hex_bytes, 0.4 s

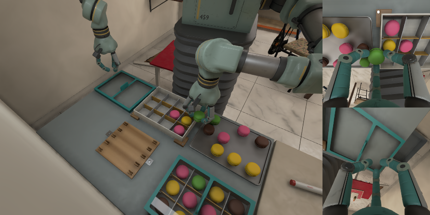R -234 434 627, 0 100 0, -80 0 60, 21, tips 0 -19 147, 16 9 146, -16 9 147. L 130 464 371, 0 100 0, -100 0 9, 38, tips 0 27 147, 23 -13 147, -23 -13 147. Base. Camera 553, -2 75 66, 100 2 0

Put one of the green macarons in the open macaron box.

7FA7FE7FD800800800D92800800800800800800800800800823C2B85F800800800D6C800800800800800800800800800800800800
